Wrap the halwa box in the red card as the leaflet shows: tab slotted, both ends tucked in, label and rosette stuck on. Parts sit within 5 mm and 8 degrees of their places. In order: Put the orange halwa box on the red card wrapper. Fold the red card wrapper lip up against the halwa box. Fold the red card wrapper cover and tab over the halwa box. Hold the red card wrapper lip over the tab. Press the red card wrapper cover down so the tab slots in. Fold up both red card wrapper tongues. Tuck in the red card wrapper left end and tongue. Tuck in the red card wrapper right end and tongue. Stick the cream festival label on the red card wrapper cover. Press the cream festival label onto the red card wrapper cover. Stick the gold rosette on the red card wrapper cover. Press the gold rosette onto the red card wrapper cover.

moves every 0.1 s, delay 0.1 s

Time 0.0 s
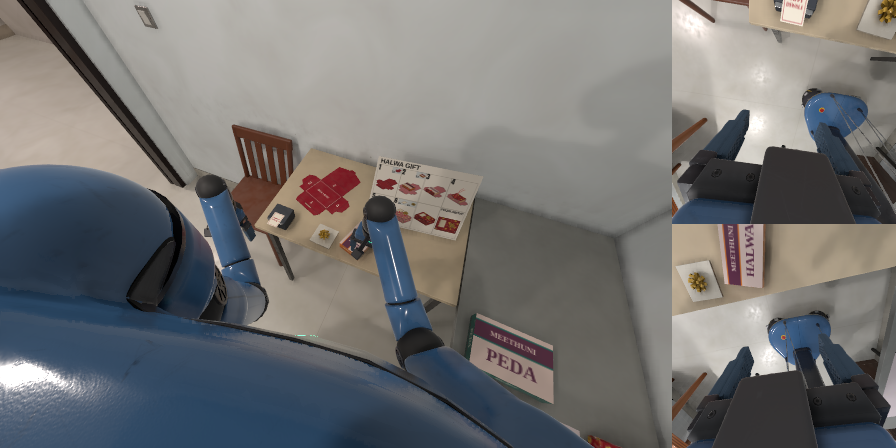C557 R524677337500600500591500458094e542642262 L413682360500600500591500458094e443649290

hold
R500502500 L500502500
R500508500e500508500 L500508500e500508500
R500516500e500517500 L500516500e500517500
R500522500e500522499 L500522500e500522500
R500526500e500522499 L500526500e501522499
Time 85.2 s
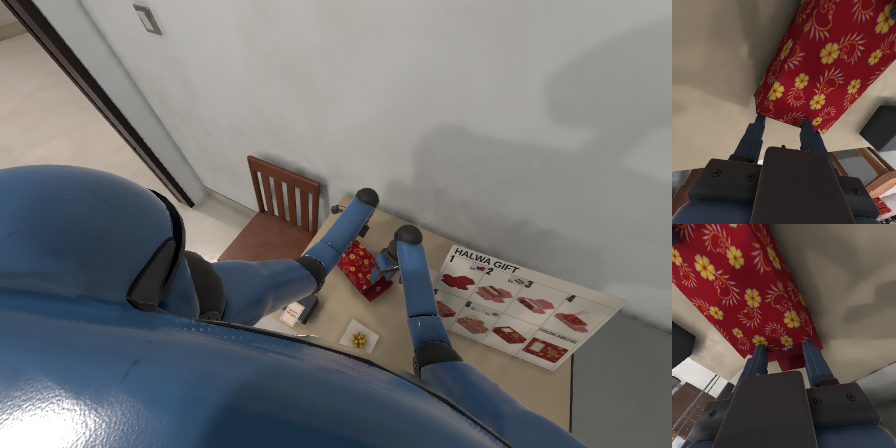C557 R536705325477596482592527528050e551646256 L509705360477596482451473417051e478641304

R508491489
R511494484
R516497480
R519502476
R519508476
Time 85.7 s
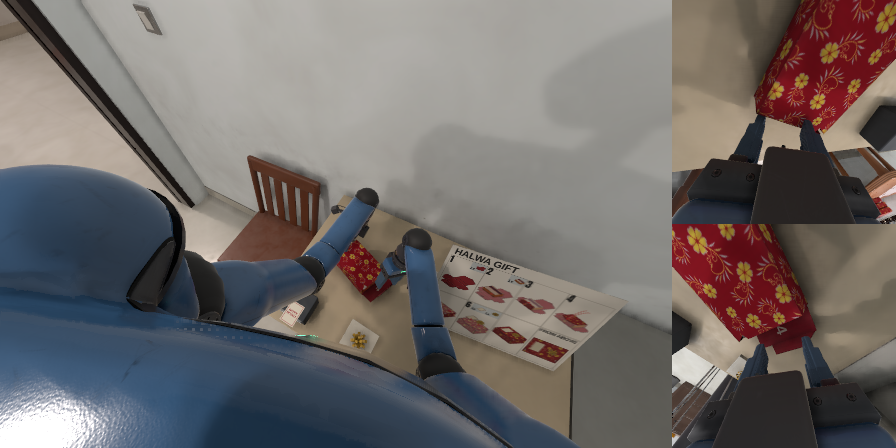C557 R541702318477596483592527529050e552648249 L509705359477596482450473418051e478641304

R516513479
R509515488
R502513497
R496509505499498501500
R492506510499496502500
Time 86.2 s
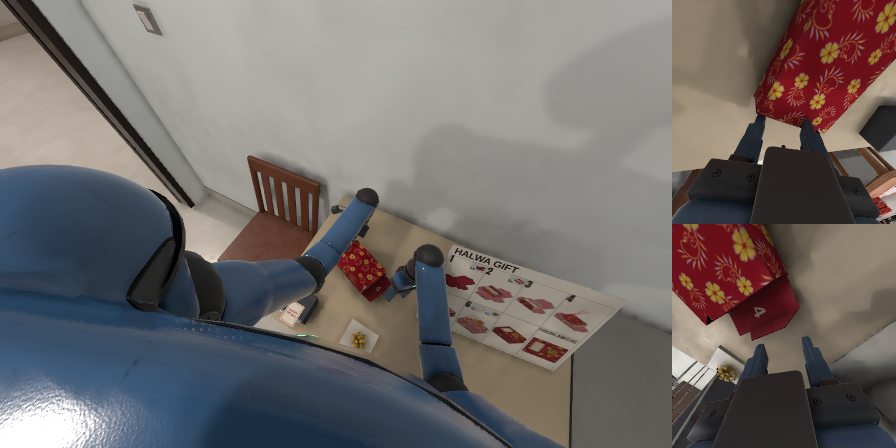C557 R548708310477596483592527528050e553650241 L509705360477596482450472418051e478641304

R492504511500495503500
R494503509500495505500
R496504507499495505500
R497505505499496504500
R497502504500497502500
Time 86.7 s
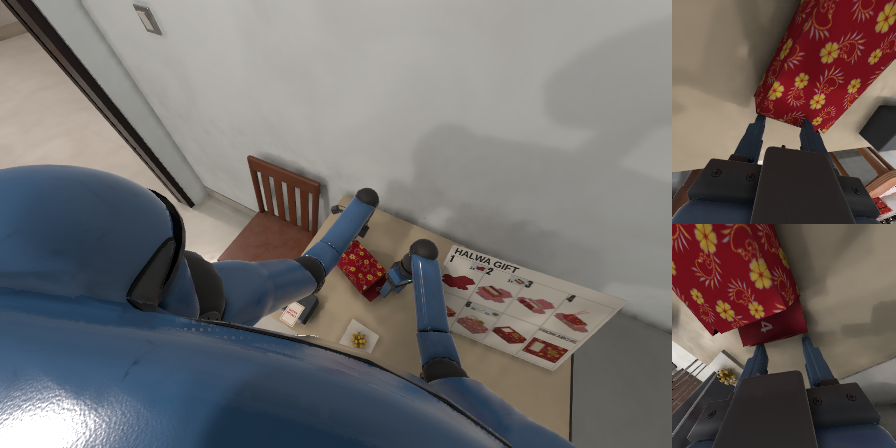C557 R544711315472594479587534536050e554648248 L509705360477596482450472418051e478641304

R497497504500500500500
R496494504501503497500
R495493505502506495500
R495494505501507495500
R495495505501506496500
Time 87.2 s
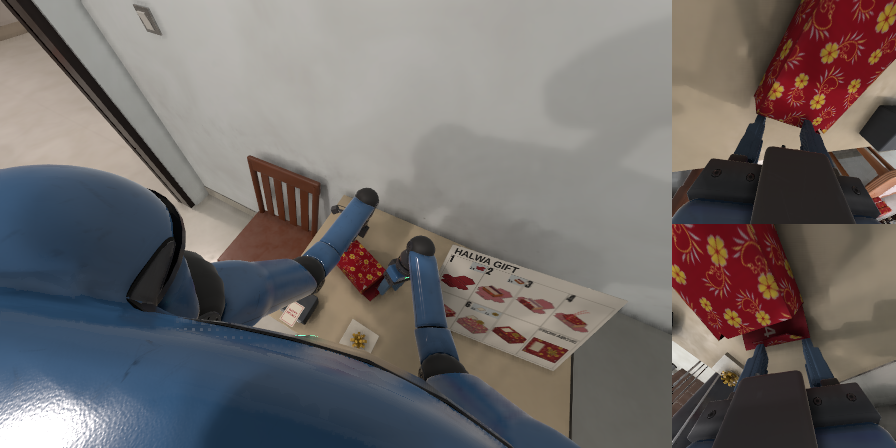C557 R542709317474594480588532534050e553648250 L509705360477596482450472418051e478641304

R495496505501504497500
R495496504
R495497504500501500500
R496499504
R497500504500498501500
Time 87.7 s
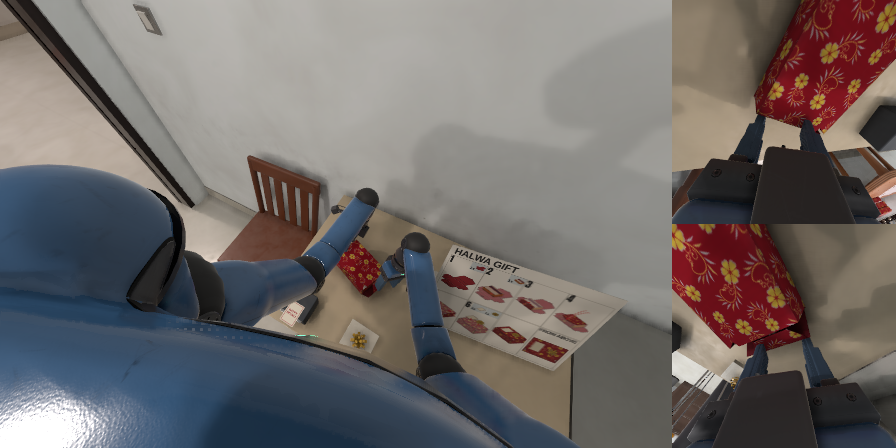C557 R540707320477596482592527528050e552648250 L509705360477596482450472418051e478641304

R498500504501495503500
R499499503500493505500
R500498502499493505500
R500496502498494505500
R499495502498496505500
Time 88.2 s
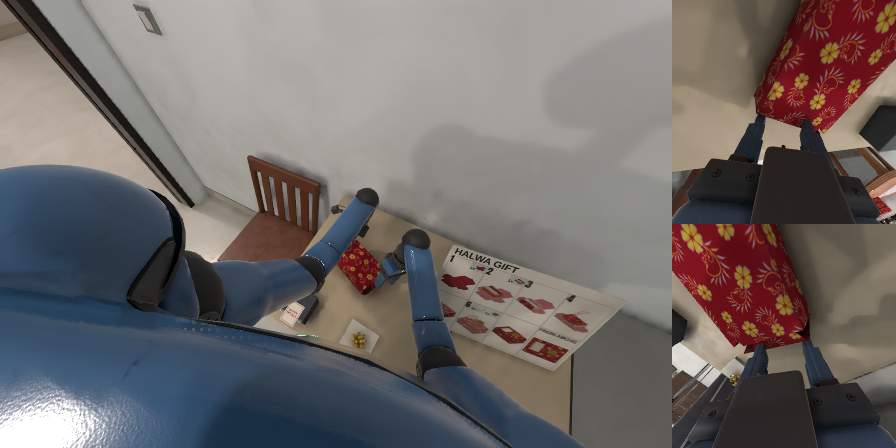C557 R539706321473594479587533536050e552646254 L509705360477596482450472418051e478641304

R496496504499500502500
R495498506500503499500
R494498506501505496500
R495499506502506494500
R495500505503506494500
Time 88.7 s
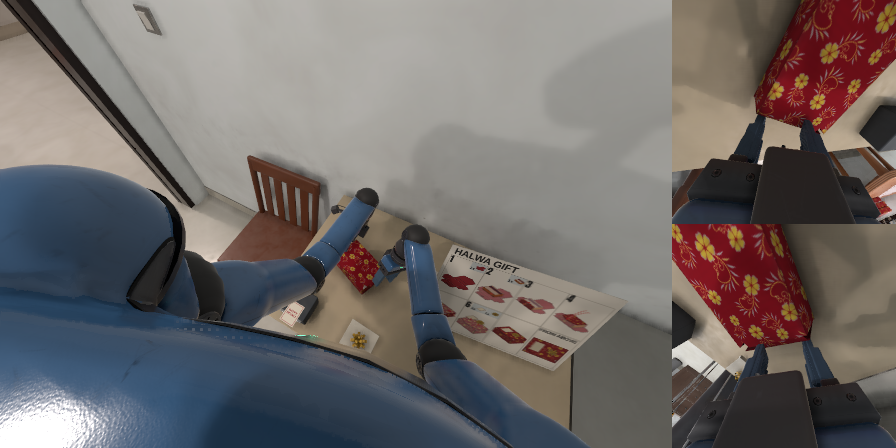C557 R538705323472593478587535534050e552645256 L509705360477596482451472418051e478641304

R496501503502506495500
R498502501 L501502500
R499502501 L501503500
R499503501
R499502501
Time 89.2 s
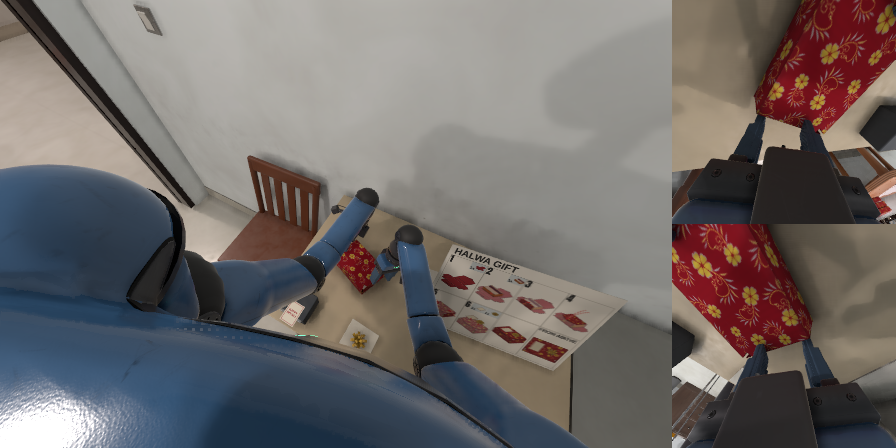C557 R536705325477596482592527528050e551646256 L509705360476596482450472418051e479640305

R500498499 L499499501
R502493496501501499500 L497493504501499499500
R508485489502506495500 L491485510504494497500
R511481483503510492500 L486480513507490495500
R507487487502507494500 L490486508506493496500
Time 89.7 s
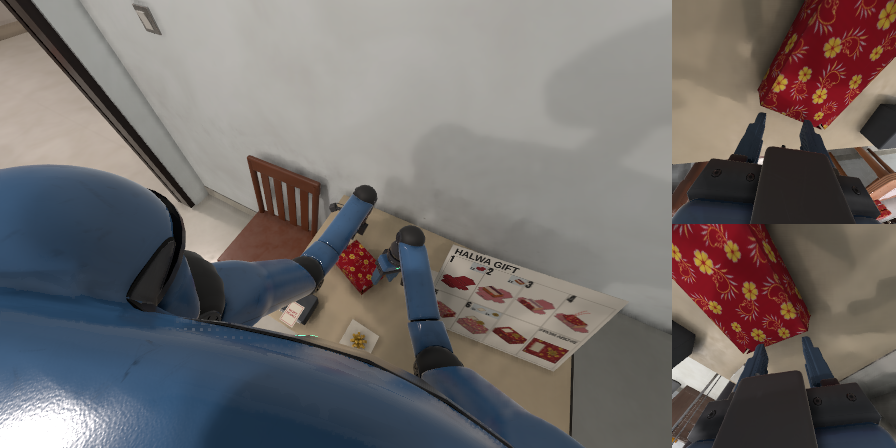C557 R538702322479597484594524525050e551647251 L507702361479596484453475415051e477641303

R502495494 L496495503
hold
R501501501500500500500
hold
hold
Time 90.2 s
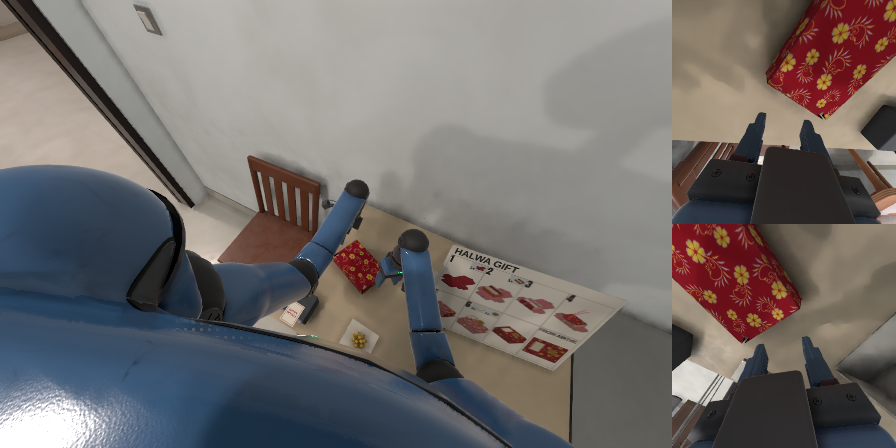C557 R540699319484598488596519520050e551649247 L504699364483598487458482411051e474642302

hold
L500499498
R499500499
hold
hold
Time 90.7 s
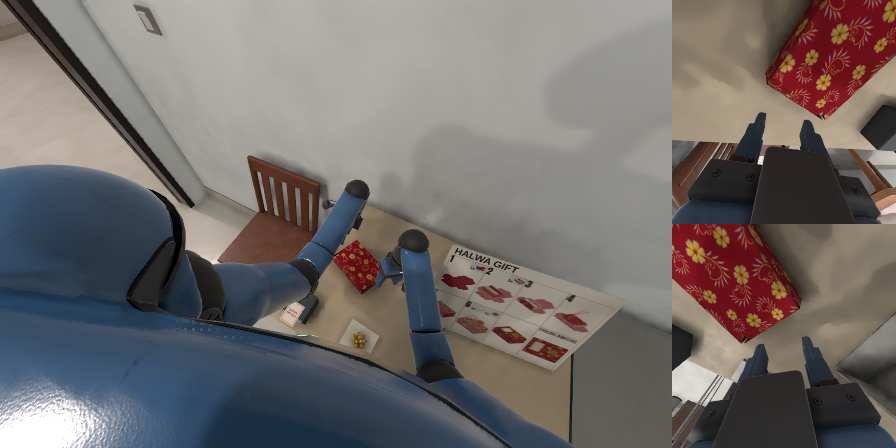C557 R540699319484598488596519520050e551649247 L504699364483598488458482411051e474642302

L500499500
hold
R500500498500502499520 L499499498501500499486
R499500495501506498500 L498498495503500498500
R498499492503510497500 L496497492505501497500
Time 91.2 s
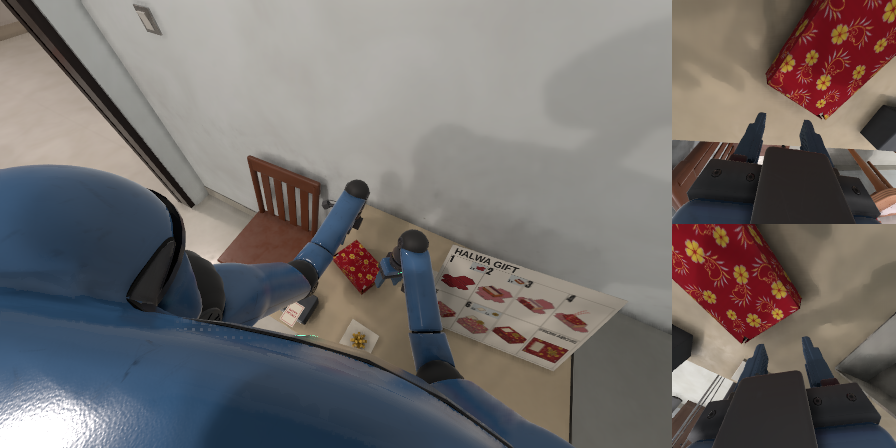C557 R539699319484598488597518518050e551649246 L504699364484598488457482411051e474643302

R497498489504513497500 L494496489507501496500
R496499487505514496500 L493495487508501495500
R497499487505515495500 L493495486509501494500
R497499487504515495500 L493495486509501494500
R497500487504516496500 L493495486509502494500
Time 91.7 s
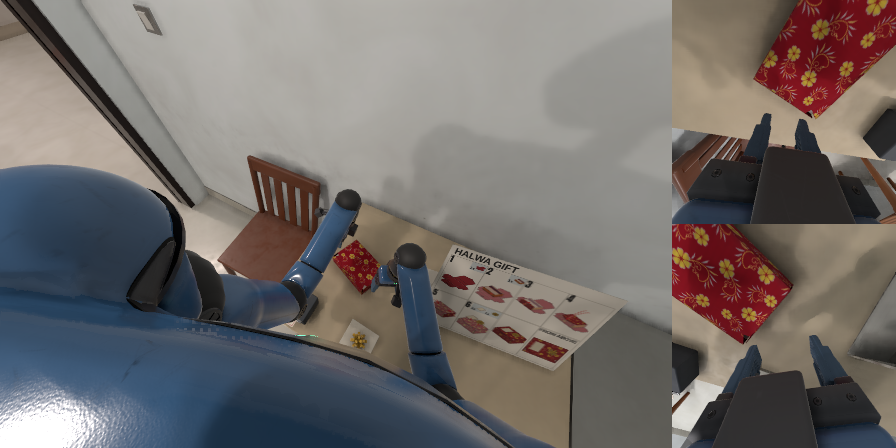C557 R538698313490599499599510495070e550651235 L501696358492600502455498411037e466649289

R497500488505516496500 L493495486509502494500
R498499487505515495500 L493495485509501494500
R498499487505515495500 L493494486509501494500
R497499487504516496500 L493494487509501494500
R497499487504515496500 L494495488508501495500
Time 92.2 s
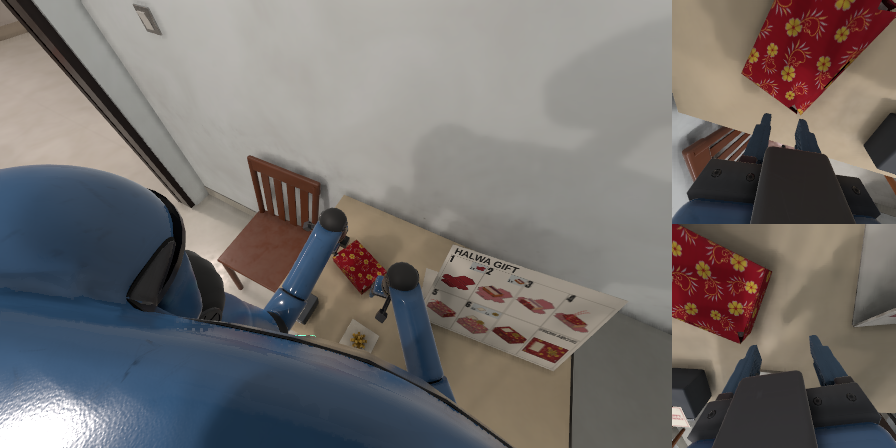C557 R537698306500600509594503467070e551652223 L497693350504598519454519413037e456652271

R498499488504513496500 L495496490507501496500
R499499491503511497500 L497497493505501496500
R499500494502508498500 L498498495504501497500
R499500497501504499500 L498499497
L499499498
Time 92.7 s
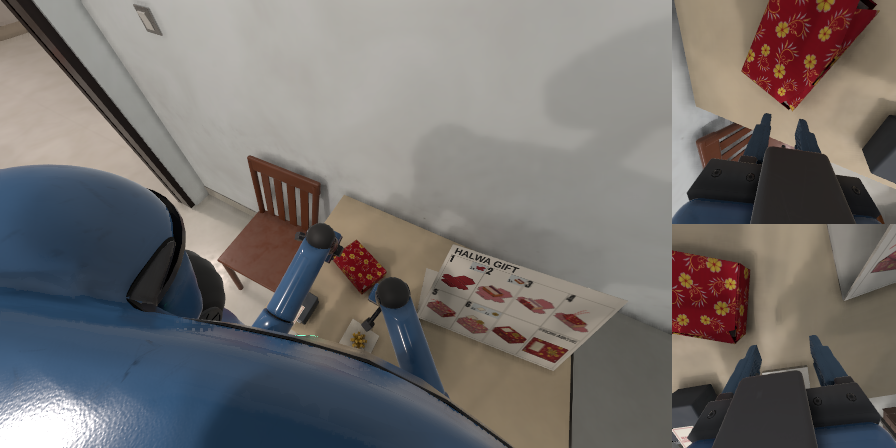C557 R536698301509599515584500446070e553652217 L495691346513594531454533417037e449652259

R500500499500500500500
hold
hold
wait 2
R500500501 L500501501
hold
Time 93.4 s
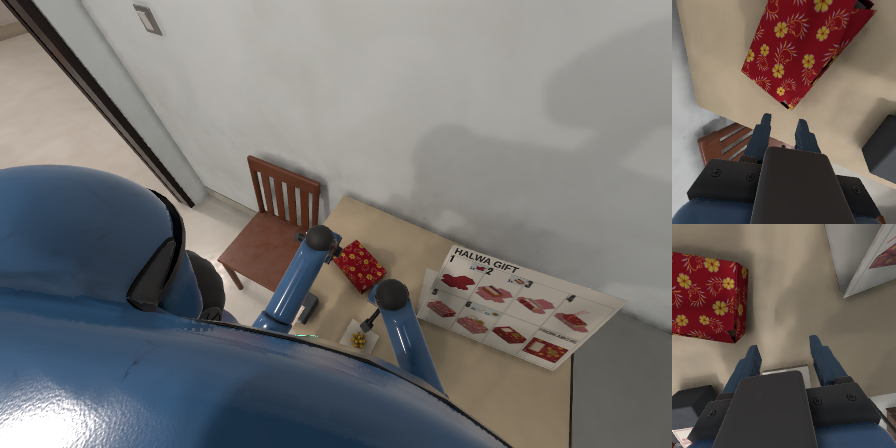C557 R535698300509598515584500445070e553652216 L495691345513594531454533418037e449652258

hold
hold
B497501500
B487502500
B473505500
B460507500
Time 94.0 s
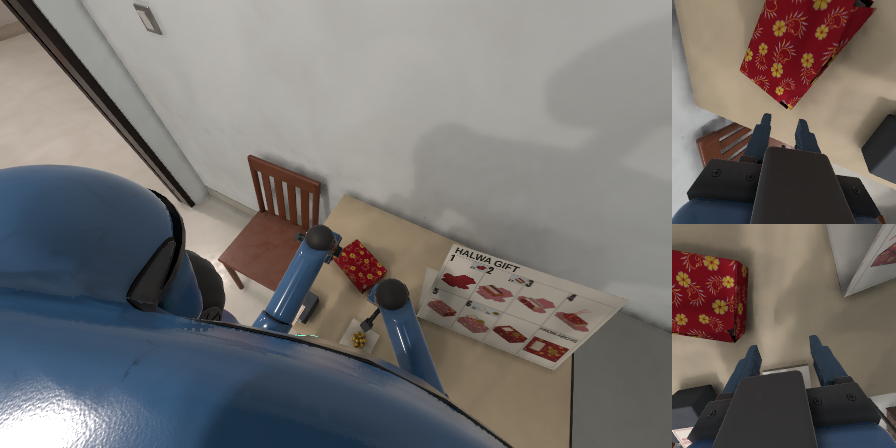C557 R535698300509599514584500445070e552652215 L494692345513594531454533417037e448652257

B451509500
B444509500
B442510500
B443510500
B448509500
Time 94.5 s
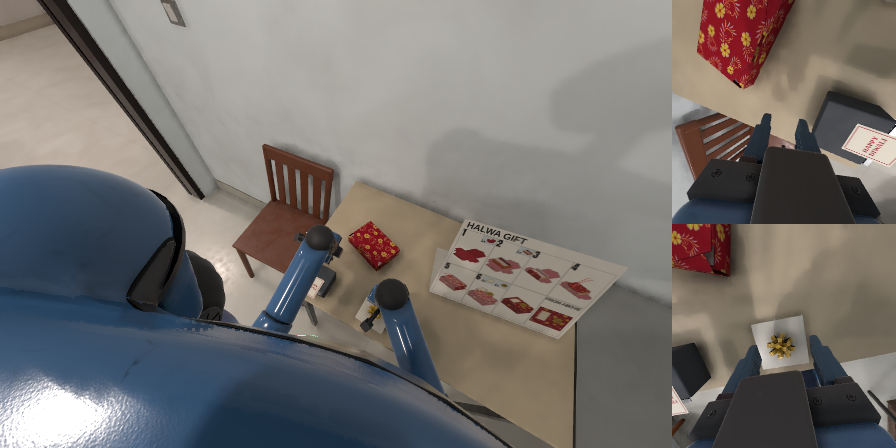C557 R536698301509598515584500445070e553652217 L495691346513594531454533418037e450652259

B456507500
B467506500
B480504500
hold
hold
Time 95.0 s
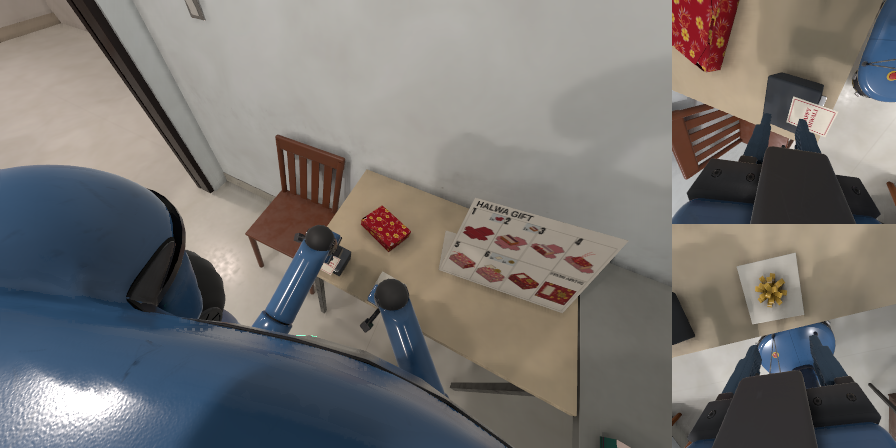C557 R536697301510598515584500445070e554652218 L495691346513594531454534418037e450652260

R503502504 L500503498503501498500 B500500500
R502501503 L495502490508501495500
R499499500 L490500481512501492500
R498498499 L488499477514502490500
R500499501500500500500 L489500478515502490500
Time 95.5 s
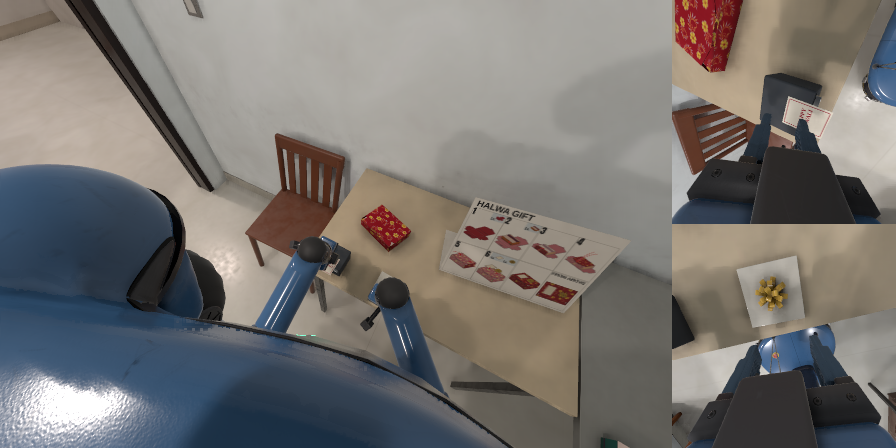C557 R535698301509599515584500445070e552652216 L492692341520589540456545422037e443650247

R501501503 L490501480515502490500
R502502504 L491501482514502491500
L492500483513502491500
R500499501 L493500486511502493500
R500499500 L494499490507501496500
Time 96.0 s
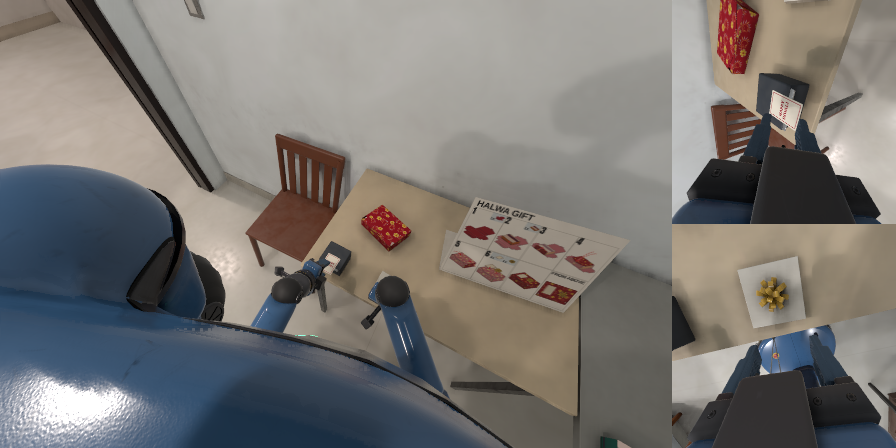C557 R536698302509599514584500445070e552652217 L487692330537571560464571439037e434638221

R500500500499500500500 L497499495504500498500
L500500499
hold
hold
L503505504
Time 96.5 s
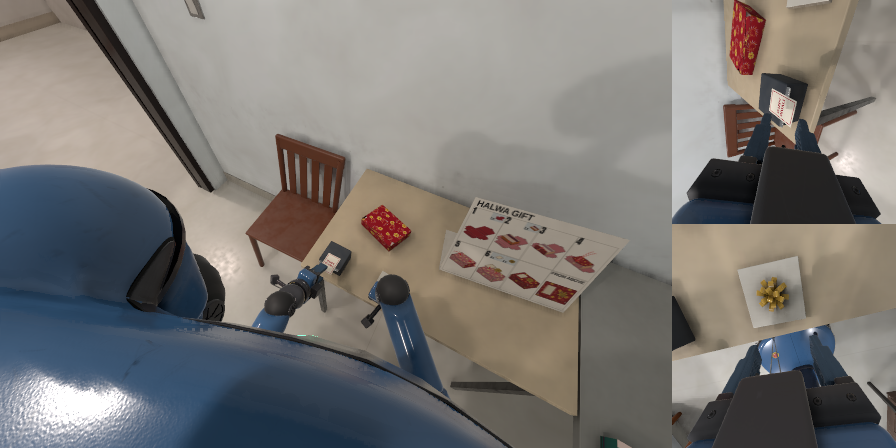C557 R536698302509599514584500445070e552652218 L486692327540565565466576445037e434635217

L505511509
L506514511500499500500
L507514512
L506512510
L504508507
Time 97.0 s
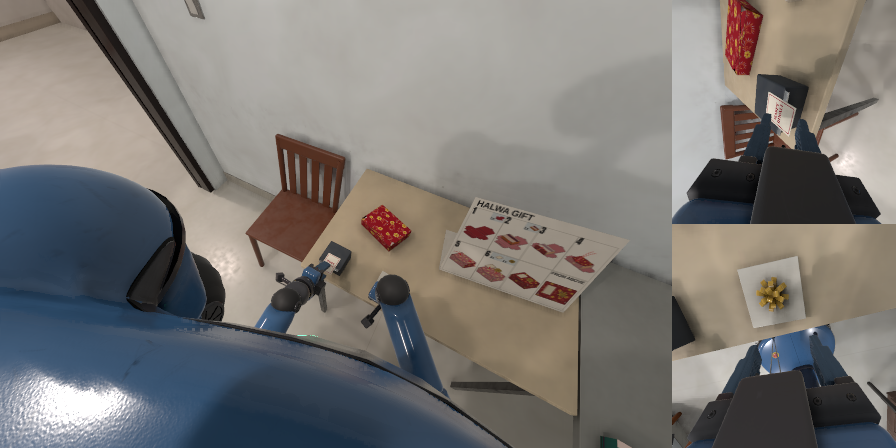C557 R536698302509599514584500445070e552652218 L489698332539565566467576445037e434639223

L502504503
hold
hold
L500499500500500499464
hold
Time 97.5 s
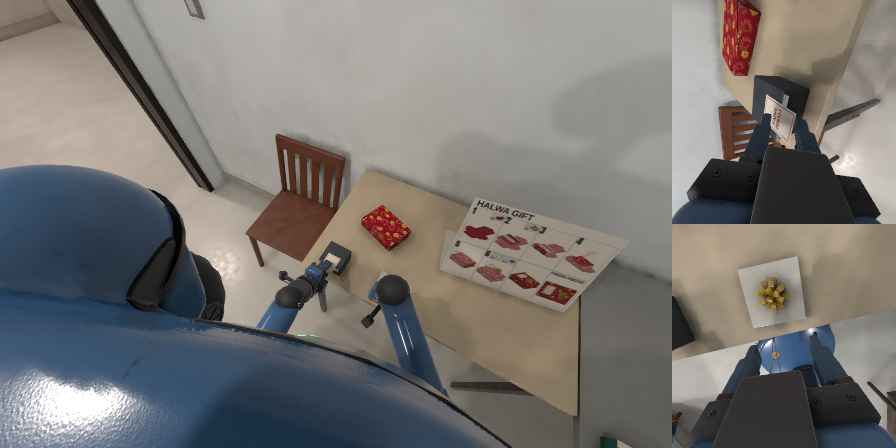C557 R536698302509599514584500445070e552652218 L490700334539565566467576445037e435640225

hold
hold
hold
hold
hold
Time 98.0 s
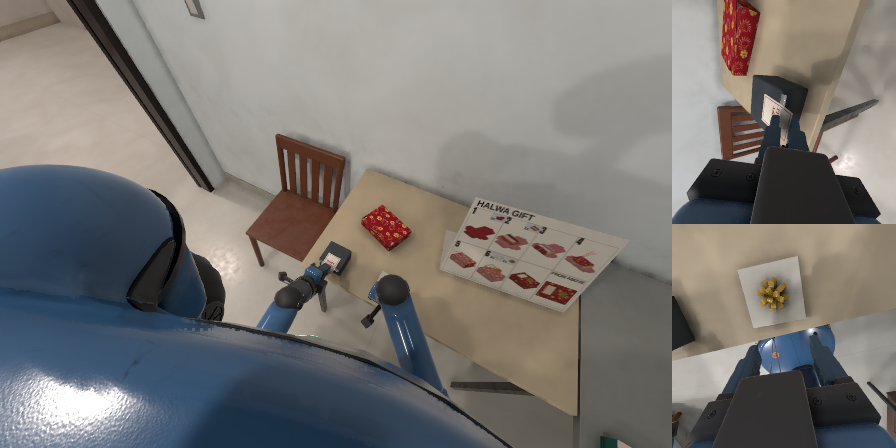C557 R536698303509599514584500445070e552652219 L489700333539565565467576444007e435640225

hold
hold
hold
hold
L501502502
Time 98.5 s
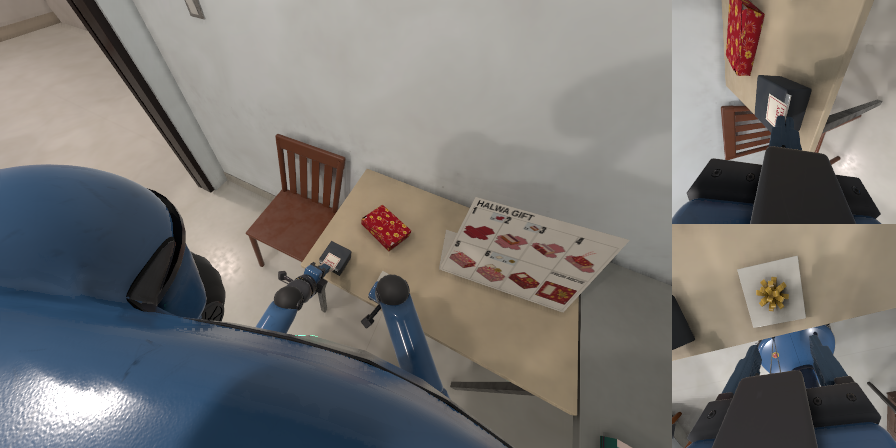C557 R536698303509599514584500445070e552652219 L490699334540563566468577446000e435640225

L501498502
R500500500 L502493503
L503488505
R500499498 L502488503
R500499498 L502487503
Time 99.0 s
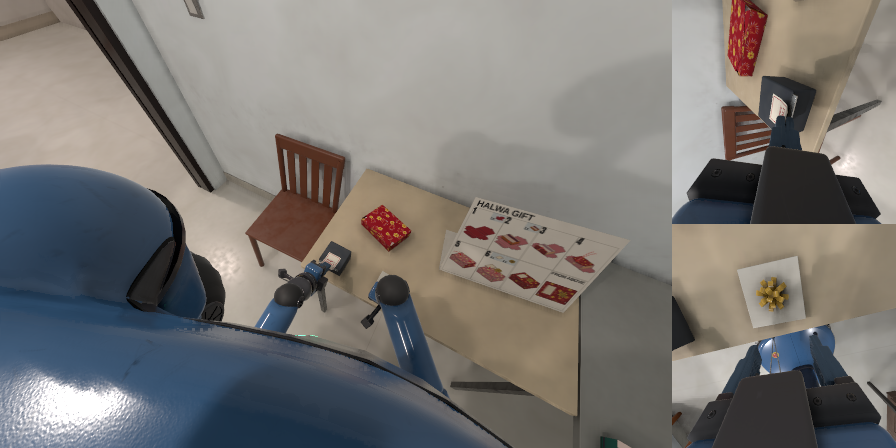C557 R536698302509599514584500445070e552652218 L490696335540564566467577445000e435640225

L503488504
R500500499 L503488505
L502486503
L502484503
R499500499 L508488507500502500500
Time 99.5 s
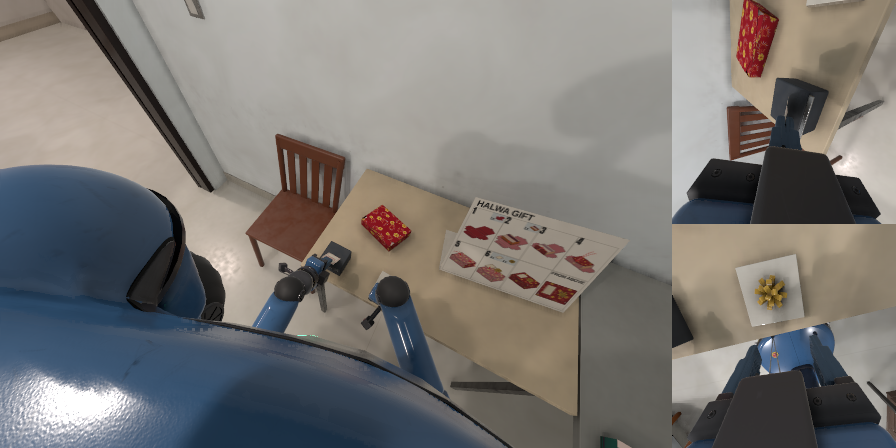C557 R536698301509599514584500445070e552652217 L491689337540564566467577445000e435641226

L517492514500505500500
L526494522500507500500
L531493527500508500500
R501500500 L530493526500508500500
L527493522500507500500
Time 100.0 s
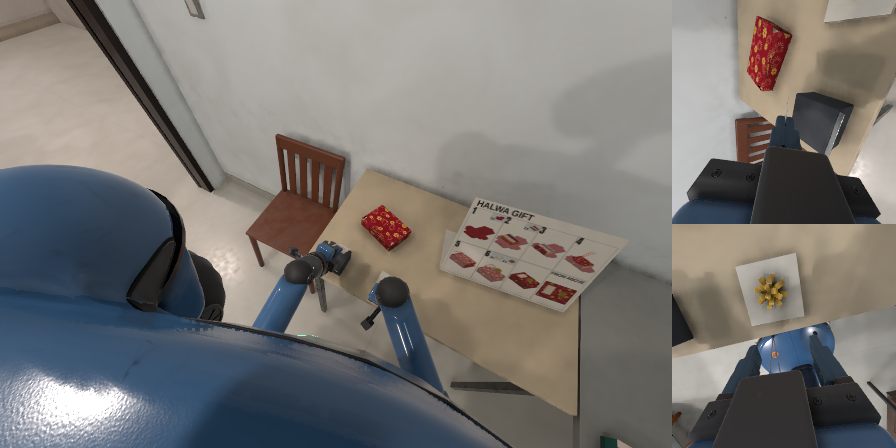C557 R536698301509599514584500445070e552652217 L502684346546564562462577448000e439647238

L520494517500506500500
R499499498 L513496511500504500500
L506498505
hold
hold
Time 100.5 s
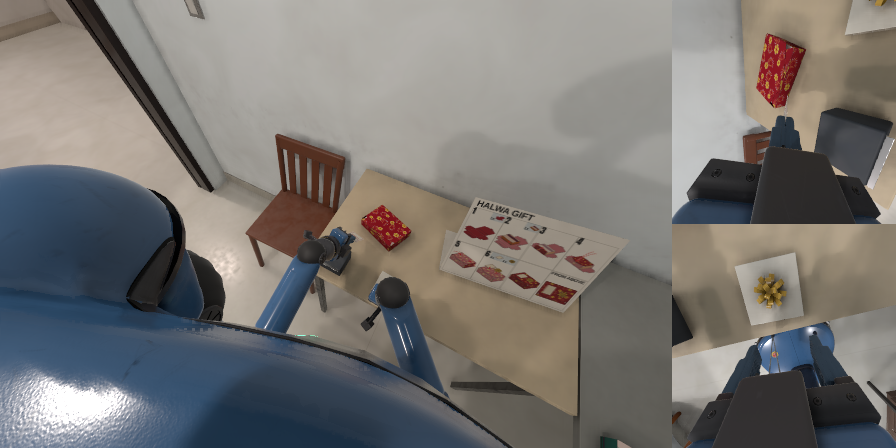C557 R536698301509599514584500445070e552652217 L512682354551564557458577452000e445650250

hold
B505500500
B514499500
B523499500
B529498500
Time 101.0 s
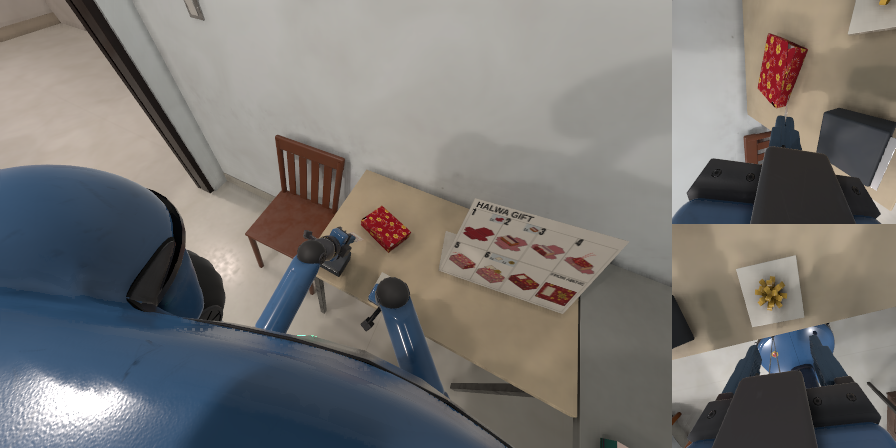C557 R536698302509599514584500445070e553652218 L512681355551564558458577452000e446651251

B532498499
R501501502 B532498499
B527499500
B519499500
B510499500
